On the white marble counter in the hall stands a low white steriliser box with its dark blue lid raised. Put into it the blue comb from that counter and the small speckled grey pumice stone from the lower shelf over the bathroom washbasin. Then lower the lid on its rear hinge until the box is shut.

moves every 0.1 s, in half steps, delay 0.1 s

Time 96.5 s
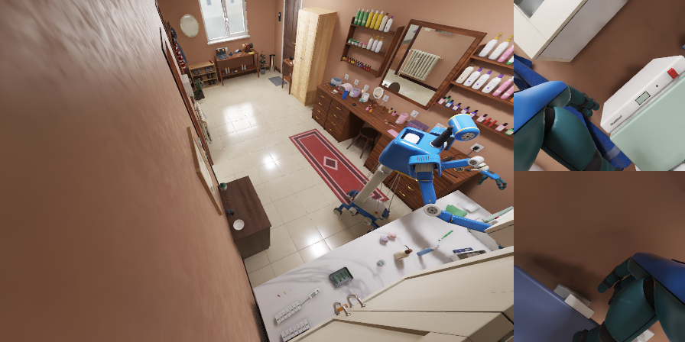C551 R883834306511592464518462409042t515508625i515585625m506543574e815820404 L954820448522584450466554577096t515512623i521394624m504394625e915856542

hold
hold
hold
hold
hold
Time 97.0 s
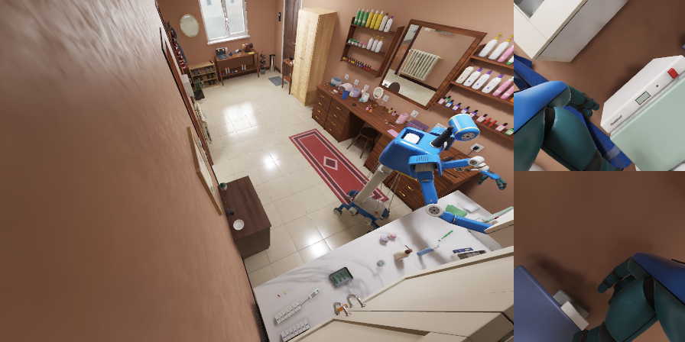C551 R884832305510593464526462411042t515508625i515585625m506543574e814819403 L954820448522584450466554577096t515512623i521394624m504394625e915856542

R499500507
hold
hold
R499498507
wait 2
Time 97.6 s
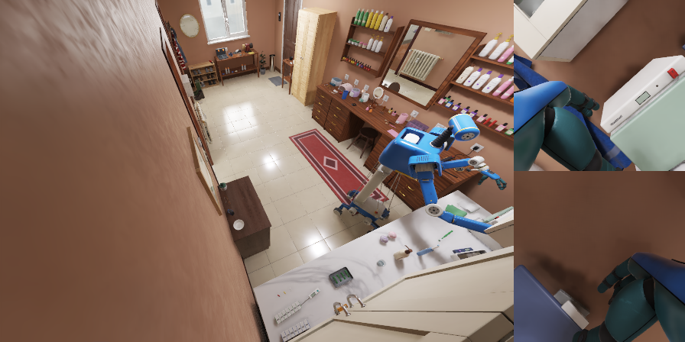C551 R884832306510593464526463411042t515508625i515585625m506543574e814819403 L954820448522584450466554577096t515512623i521394624m504394625e915856542

R503516492503498501500t500510500i500495500
R505536482505498502500
R507548481507498501500t500503500i500496500
R504550489507498501500t500502500i500495500
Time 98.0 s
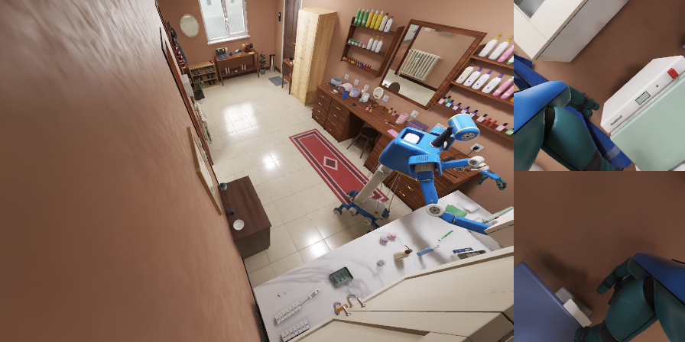C551 R884837303510594466527465410032t515516625i515581626m506543574e817818403 L954820448522584450466554577096t515512623i521394624m504394625e915856542

R500546500505500502500t500499500i500498500
R497542512505500502500t501505499i501494499m500500499
R496530533t500501500i500497500m500500501
R493516550t501506499i501493499m500500499
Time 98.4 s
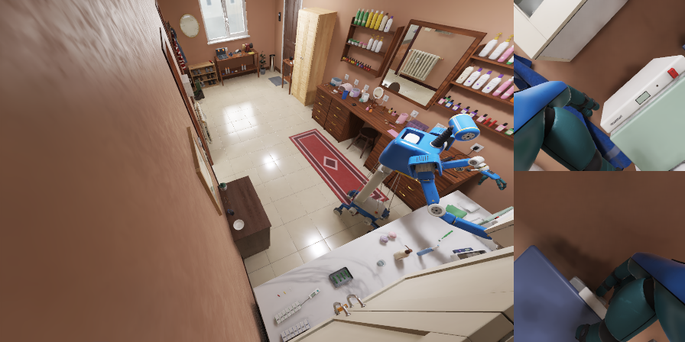C551 R884846303509595470528469409027t515518624i515576625m506543573e817820404 L954820448522584450466554577096t515512623i521394624m504394625e915856542

R493504563497500499500t500499500i500501500m500500501
R492500568495500498500t500499500
R493500570490500498500
R492504571490500498500
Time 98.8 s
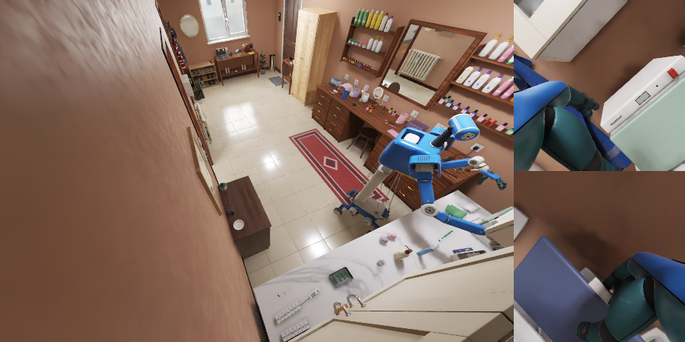C551 R883847314510594468527467410027t515518624i515577625m506543574e809828409 L954820448522584450466554577096t515512623i521394624m504394625e915856542

R492510571490500498500
R492516568489500496500
R493524565489500496500
R493530563489500496500i500499501
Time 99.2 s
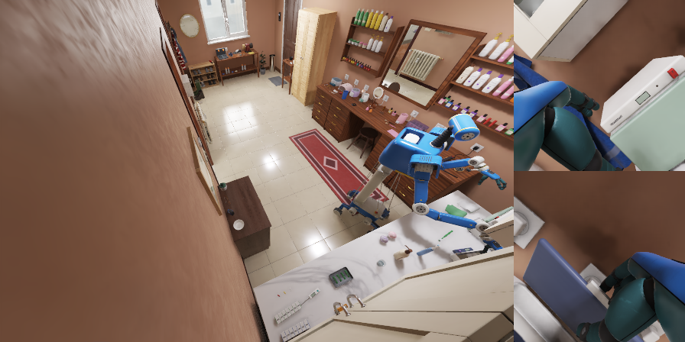C551 R882849324511592462526461412028t515518624i515577625m506543574e804834415 L954820448522584450466554577096t515512623i521394624m504394625e915856542

R493534561488500497500e475530536
R494540556488500497500
R495546549490498498500i500498500
R495550545490498498500
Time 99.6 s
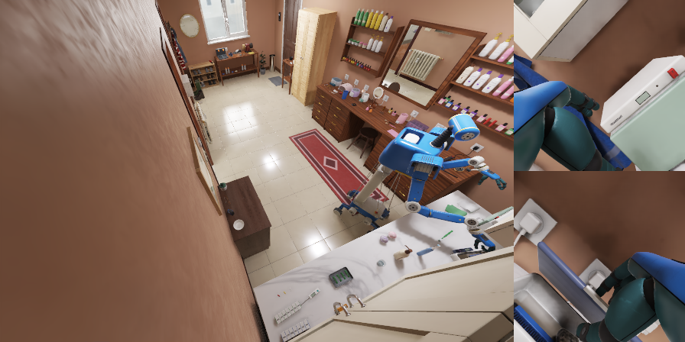C551 R880855335514588455525453415028t515518624i515577626m506543574e798842424 L954820448522584450466554577096t515512623i521394624m504394625e915856542

R497552539489500496500
R497554535489500496500i500499499
R497550526490500498500
R499546521492500497500
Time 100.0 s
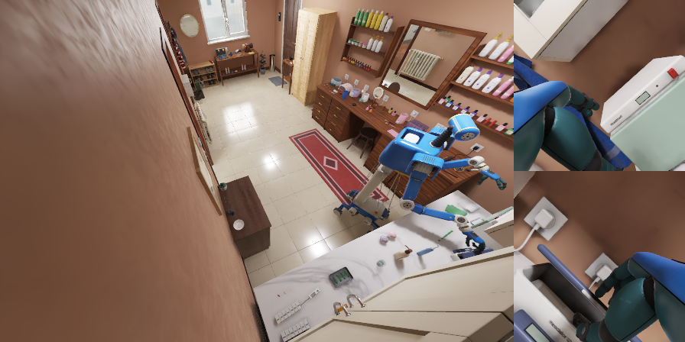C551 R880865342516585449525447419027t515518624i515576626m506543574e795848433 L954820448522584450466554577096t515512623i521394624m504394625e915856542

R500540513493500499500
R500536513495500498500
R500522509i500501500
hold
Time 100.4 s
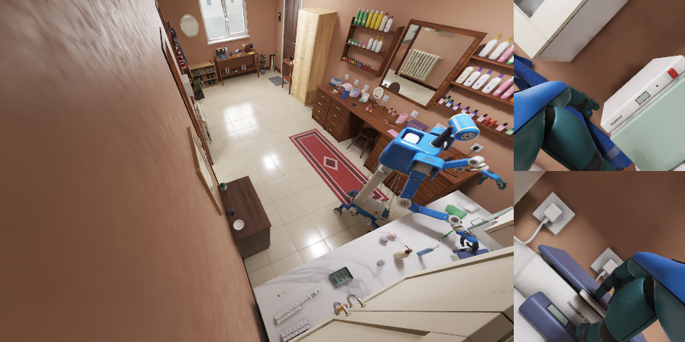C551 R879873344517582446524443421027t515518624i515575625m506543574e796851439 L954820448522584450466554577096t515512623i521394624m504394625e915856542

hold
hold
Ri500499500
hold
R499498503t500494500i500505500
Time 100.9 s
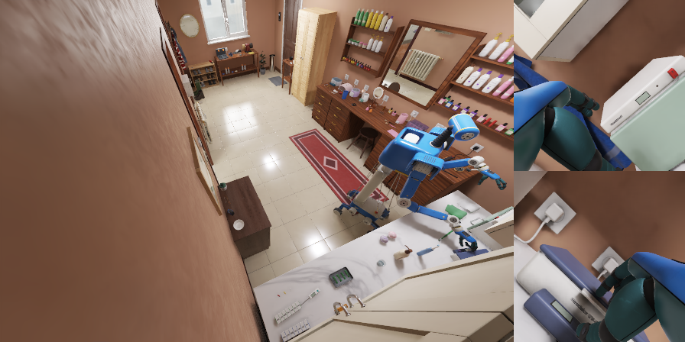C551 R879874345517582445524443422028t515518624i515577625m506543574e796852440 L954820448522584450466554577096t515512623i521394624m504394625e915856542

R499478503t500482500i501519500
R498452505t500481500i501524499e494486474
R496432520t500487500i500513500e486484476
R492432539i500502500e481490487
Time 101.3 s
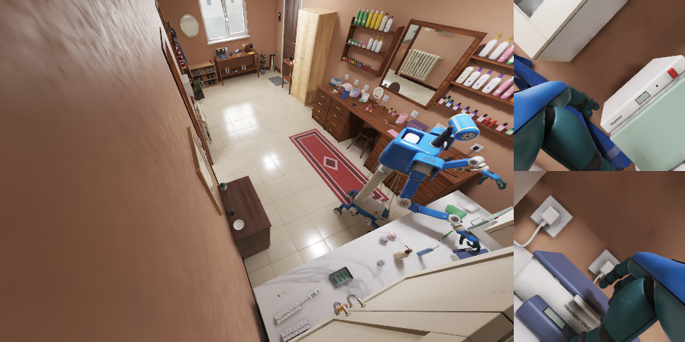C551 R879869345517582445524443422055t515501625i516598625m506543574e795851439 L954820448522584450466554577096t515512623i521394624m504394625e915856542

R484436565e474498506
R478438584i500498500e469502519
R477440595e468504526
R476442598e470504530
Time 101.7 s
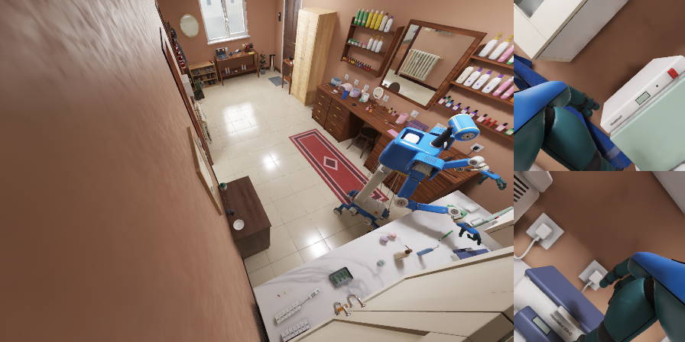C551 R876856357517582445524443422057t515498625i515596625m506543574e790851441 L954820448522584450466554577096t515512623i521394624m504394625e915856542

R474442599e474504528
R474444594e477502526
R484462568e487502515
R494482534
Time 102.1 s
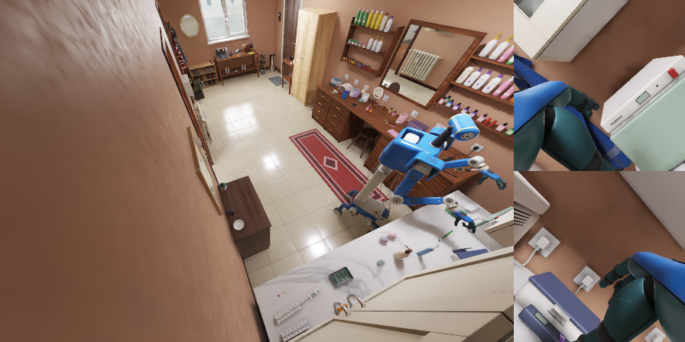C551 R871845375517582445524442422057t515498625i515596625m506543574e784852448 L954820448522584450466554577096t515512623i521394624m504394625e915856542

hold
hold
hold
hold
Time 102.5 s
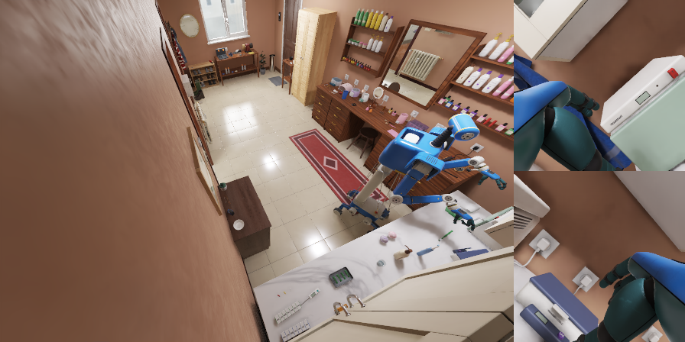C551 R871844376517582445524443422057t515498625i515596625m506543574e784852449 L954820448522584450466554577096t515512623i521394624m504394625e915856542

hold
hold
hold
hold
hold
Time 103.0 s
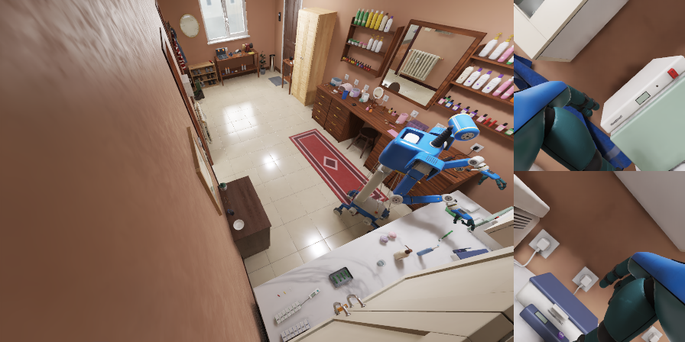C551 R871844376517582445524443422057t515498625i515596625m506543574e784852449 L954820448522584450466554577096t515512623i521394624m504394625e915856542

hold
hold
hold
hold
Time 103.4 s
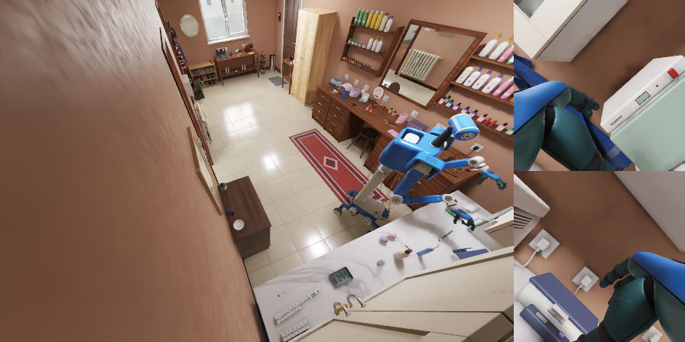C551 R871844376517582445524443422057t515498625i515596625m506543574e784852449 L954820448522584450466554577096t515512623i521394624m504394625e915856542

hold
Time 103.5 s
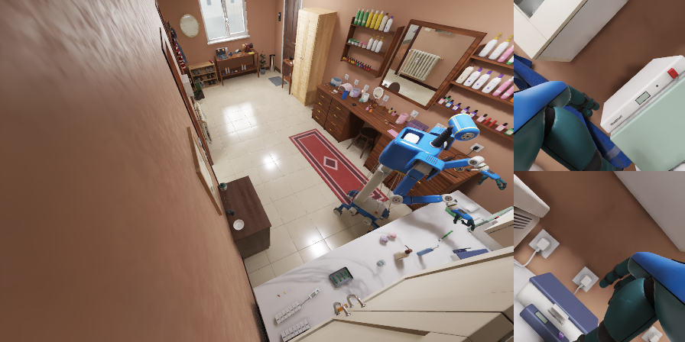C551 R871844376517582445524443422057t515498625i515596625m506543574e784852449 L954820448522584450466554577096t515512623i521394624m504394625e915856542

hold
hold
hold
hold
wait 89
done
